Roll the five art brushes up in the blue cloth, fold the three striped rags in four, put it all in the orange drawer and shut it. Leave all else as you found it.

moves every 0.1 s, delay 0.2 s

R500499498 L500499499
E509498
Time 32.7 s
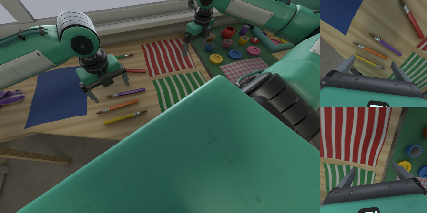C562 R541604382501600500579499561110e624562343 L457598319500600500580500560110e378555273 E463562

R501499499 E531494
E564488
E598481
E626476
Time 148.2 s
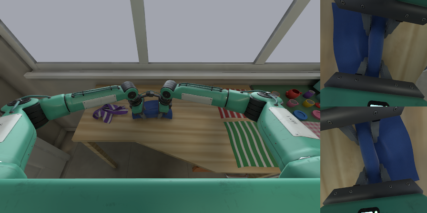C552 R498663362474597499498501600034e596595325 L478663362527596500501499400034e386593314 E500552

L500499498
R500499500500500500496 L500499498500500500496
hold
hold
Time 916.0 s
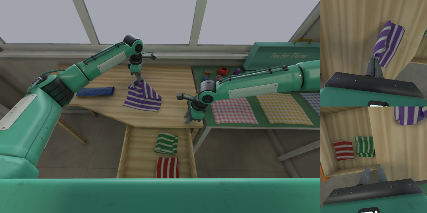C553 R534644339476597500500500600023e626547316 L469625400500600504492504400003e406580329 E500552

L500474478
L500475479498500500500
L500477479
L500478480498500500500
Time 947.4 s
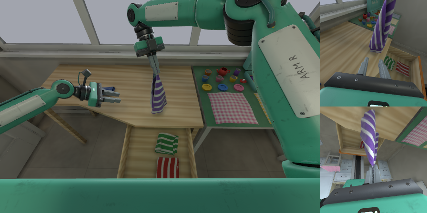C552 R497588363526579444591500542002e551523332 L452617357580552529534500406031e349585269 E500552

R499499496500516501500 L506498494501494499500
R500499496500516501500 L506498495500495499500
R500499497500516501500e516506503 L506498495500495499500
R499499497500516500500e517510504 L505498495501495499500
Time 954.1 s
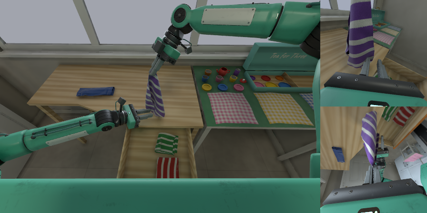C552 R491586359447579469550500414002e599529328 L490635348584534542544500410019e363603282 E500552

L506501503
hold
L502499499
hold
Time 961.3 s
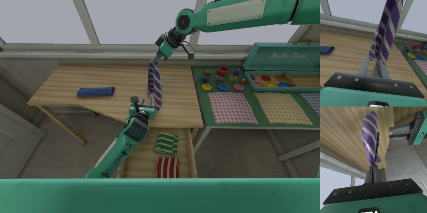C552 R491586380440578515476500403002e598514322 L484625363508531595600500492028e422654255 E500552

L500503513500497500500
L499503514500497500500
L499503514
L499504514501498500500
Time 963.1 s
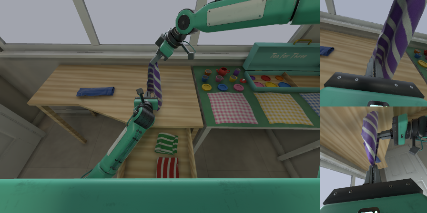C552 R491586380440578515476500403002e598514322 L484629377499531595600500501002e429653262 E500552

hold
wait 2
Le486496510
L500499499e470489523
L500499499500501500500e460483533
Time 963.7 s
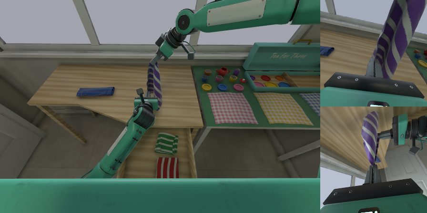C552 R491586380440578515476500403002e598514322 L484629377499531595600500501002e427653263 E500552

Le460479536
Le463476536
Le466473537
Le470471536
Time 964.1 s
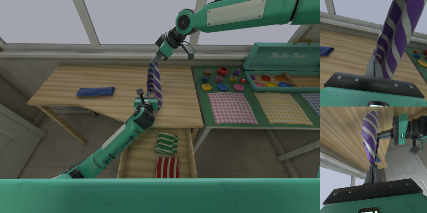C552 R491586379440578515476500403002e598514322 L484629377500531595600500500002e412645276 E500552

Le473468536
L501500499e477466534
Le480465534
Le483464533
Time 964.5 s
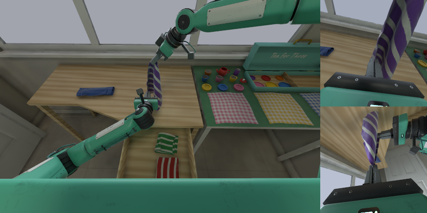C552 R491585379440578515476500403002e598514322 L484629377500531595600500500002e400632291 E500552

Le487465530
L500499499e493476519
Le497490508
L500499499
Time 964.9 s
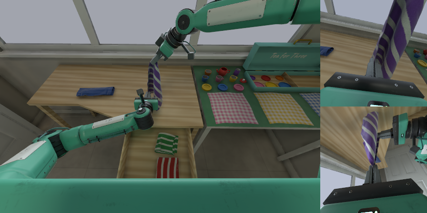C552 R491586379440578515476500403002e598514322 L484629377499530595600500501002e394619302 E500552

hold
hold
hold
hold
R501499498 L499498498499503500500
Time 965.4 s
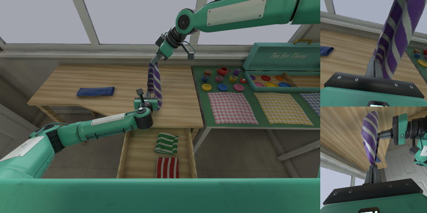C552 R491586379440578515476500403002e598514322 L483629377500531595600500500002e394619302 E500552

L496496498497506500500
R501498498500499501500 L493494497496510501500
R501498497501498502500 L492493497495512502500
R502499497501498503500 L491491497495514502500
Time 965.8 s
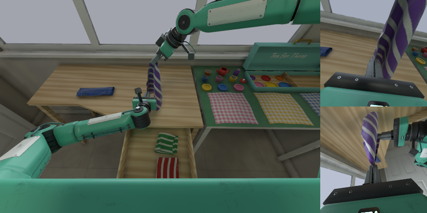C552 R491585379439578514477500403002e599514322 L482628376507534594600500493002e389616301 E500552

R502498497 L491491496494515502500
R502498497500499503500 L490490495493516502500
R502498496500498503500 L489490495492517502500e468463496
R503499496501498503500e507508500 L488489496492517503500
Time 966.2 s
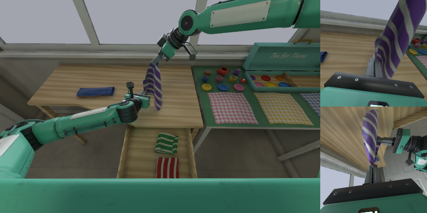C552 R492585378436576514479500402002e602516322 L478625375525543587596502472002e377605299 E500552

R503499496501498503500e506506500 L489489496492517503500
R503498496501498503500 L490489495491516503500
R503499496500498503500 L490490495492516504500
R504500496500498503500 L490490496492515504500
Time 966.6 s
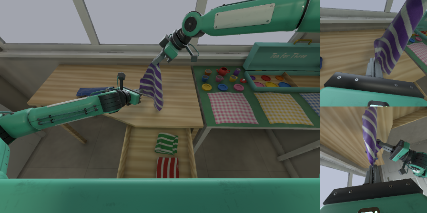C552 R493585377433573512482500402002e606519321 L474621374542554573587501450002e365589297 E500552

R504501496500498503500 L490490496492514505500
R504501496501498503500 L491489496492514506500
R505501495501498503500 L490489496493514507500
R505502495501498503500 L490489496493514508500
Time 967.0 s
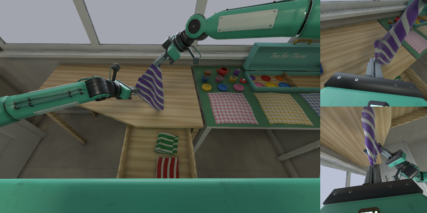C552 R494585376429570511485500401002e609523321 L469617372551564557574500433002e360575296 E500552

R505504494500498503500 L490489496492514509500
R505504494500498503500 L491489496492514510500
R506504495500498504500 L491489495493514510500
R505504495501498504500 L492489495494514510500
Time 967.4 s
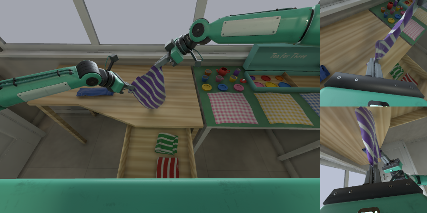C552 R497587374426566509488500401002e613527320 L464612371552577537557500418002e359565298 E500552

R505504494501498503500 L493489496494513510500
R504503494501498503500 L494489496495512510500
R503503494500498503500 L495490496495512510500
R503505494500498504500 L496490496496511511500e512486515
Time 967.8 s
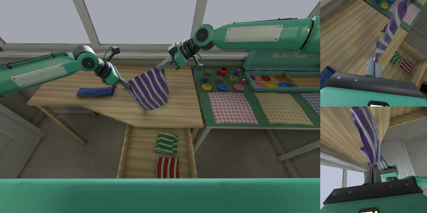C552 R498589372423563508490500400002e617532319 L462608370547585523543500410002e362560301 E500552

R503505495500497504500 L497491497497510511500
R503505494500497504500 L498490496497511512500
R503505494500497504500 L498490496497511513500
R502505493500497504500 L498490496498511513500
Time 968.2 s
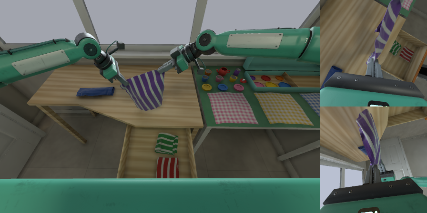C552 R499591370419558504494500400002e621539319 L460604368534594510526501404002e366555306 E500552

R502506493500498504500 L497491497498511513500
R501505494500498504500 L498491497498511513500
R502505494500497504500 L498491497498510512500
R501504495500497504500 L499493497499509510500
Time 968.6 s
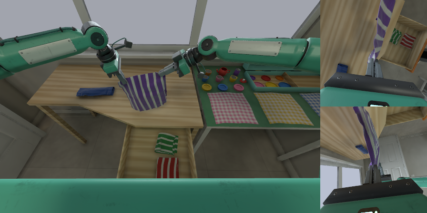C552 R500593368416554502497500400002e623545318 L459601367519598503513501401002e372549312 E500552

R501504495 L499494497499507508500
R500502496500499502500 L499495498499505506500
R500501497 L499496498500503504500
L499498499500502502500
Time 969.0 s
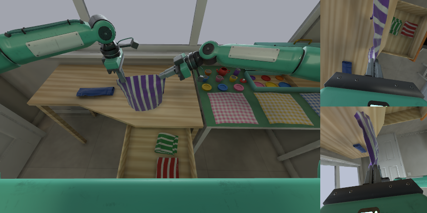C553 R500595367414550500500500400002e625550317 L458598367507600500502500400002e377546315 E500552

L500499499500501501500
hold
hold
hold
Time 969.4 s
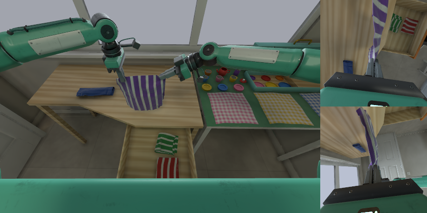C553 R501595367413550499500499400002e625551317 L458598367505600500500500400002e378545316 E500552

hold
hold
hold
hold
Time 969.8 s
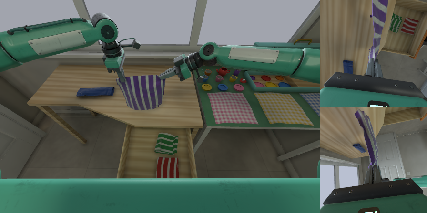C552 R501595367413550499500499400002e625551317 L458598367505600500500500400002e378545316 E500552

hold
hold
hold
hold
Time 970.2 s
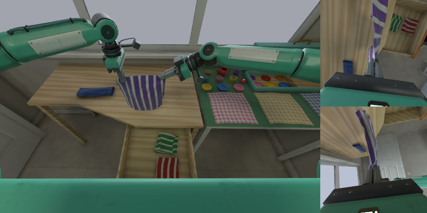C552 R501595367413550499500499400002e625551317 L458598367505600500501500400002e378545316 E500552

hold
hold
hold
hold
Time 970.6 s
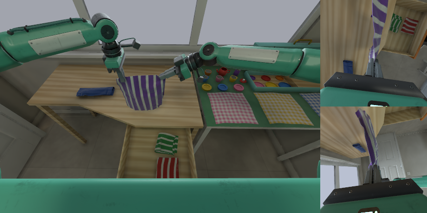C552 R501595367413550499500499400002e625551317 L458598367505600500501500400002e378545316 E500552

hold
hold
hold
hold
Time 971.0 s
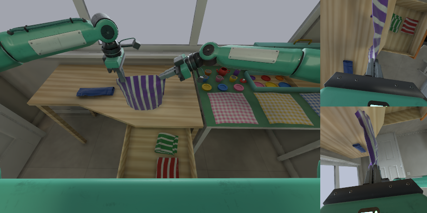C552 R501595367413550499500499400002e625551317 L458598367505600500501500400002e378545316 E500552

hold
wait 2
R504500496 L503500496
R507502493 L506502493e503498502
R510504490 L510504491
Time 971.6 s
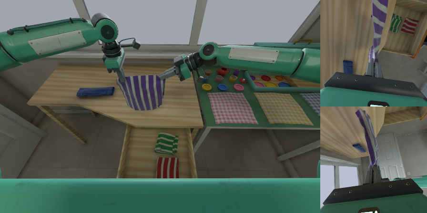C553 R501595367413550499500499400002e625551317 L458598367505600500501500400002e378545316 E500552

R511505490 L511505490
R512506489 L511506489
R511507490 L511507489
R510508490 L510507490
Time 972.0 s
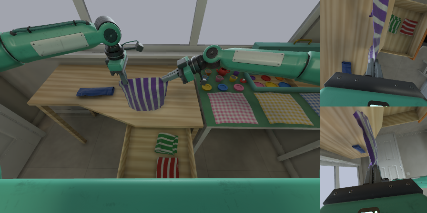C552 R505598363413550500500500400002e630552313 L463600363505600500500500400002e379545317 E500552

R509508491 L509508491
R507508493e503504497 L506508494
R504507496e501502499 L504508496
R500507499 L500507499
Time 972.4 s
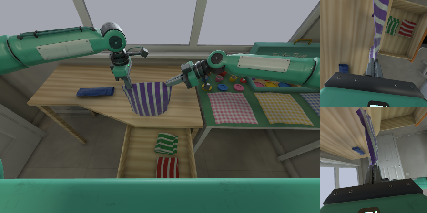C552 R509601360413550500500500400002e633554310 L466604360505600500501500400002e380547318 E500552

R497507502 L497506501
R494507505 L494506505
R492507507 L493507507
R491507509 L492508509
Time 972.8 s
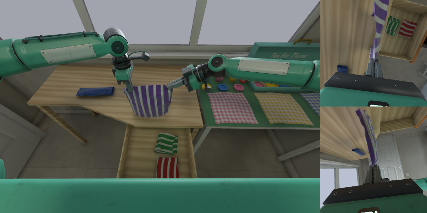C552 R509604360413550499500500400002e632555312 L466607360505600500500500400002e380548318 E500552

R491507509 L491508510
R491507510501500500500 L491507510
R492508510 L491507510
R492508511 L491508511
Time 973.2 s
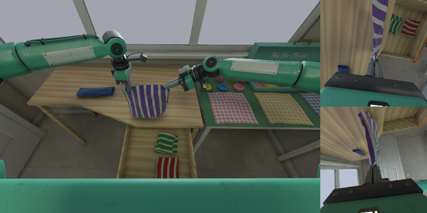C553 R505608365413550499500500400002e628558315 L462611365505600500501500400002e380551318 E500552

R492508512 L491508513
R491508513500500499500 L491508513e501503501
R491508513 L491508513e501502501
R491507513 L492508513
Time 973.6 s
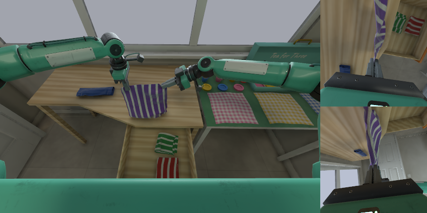C552 R502611370413550500500500400002e623561319 L459614369505600500501500400002e379552318 E500552

R492508513500500499500 L493508513
R493509513 L493509513
R493509513501500499500 L492510513
R493509512501500499500e485515508 L493510513
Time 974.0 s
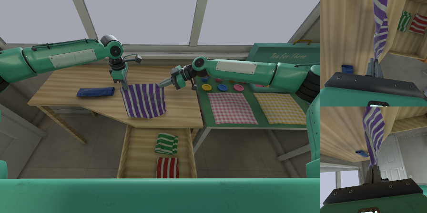C553 R498616376414551499501499400002e617564322 L455619376505600500500500400002e380555318 E500552

R493510512500500498500e484515508 L493509513
R493510513 L494509513
R494509513 L495510512
R495510512501501499500 L496511512
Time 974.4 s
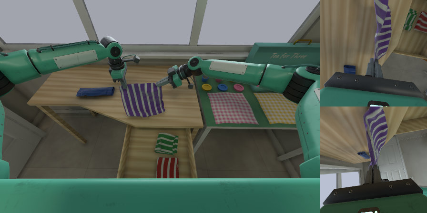C553 R495620382415553499501500400002e612568325 L452623382505600500500500400002e381557319 E500552

R497509511501501498500 L496510512501500500500
R497509511 L497509512
R498510512500500499500 L498510512
R498511513500499499500 L499511513e512504507
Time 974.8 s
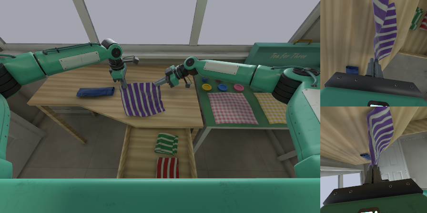C553 R493624387416554500500500400002e607571327 L451627387505600500501500400002e384560321 E500552

R499512514500500498500 L499511513
R499511512 L499511512
R499512511 L498512511
R499508511500500499500 L499509511
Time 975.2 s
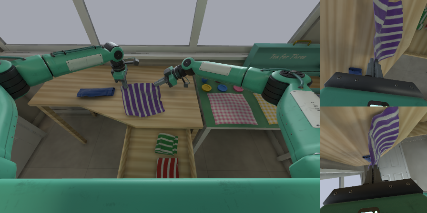C553 R492631392417556500500500400002e601575329 L450634392505600500501500400002e387563323 E500552

R500507509 L499507509
R500505506501500499500 L500505506
R500503503 L500503503
R500500501 L500501501
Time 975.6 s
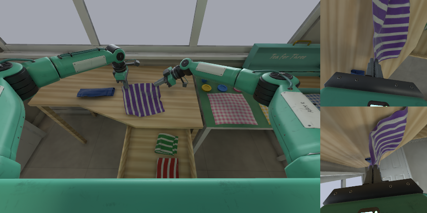C553 R492635397418557499500500400002e597578330 L449638397505600500501500400002e390565324 E500552

hold
hold
hold
hold
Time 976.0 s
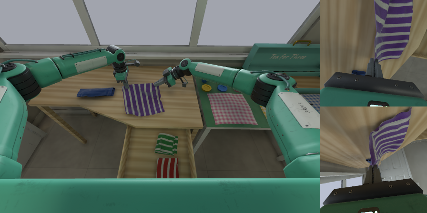C553 R492636398418557500500500400002e596578330 L449639398505600500501500400002e391566324 E500552

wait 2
R501494496 L501493496
R501488493 L502487493
R502482489500500501500 L502482489
R503480486 L503479486
R504477484 L504476484499500500500
R505475483500499501500 L505474483
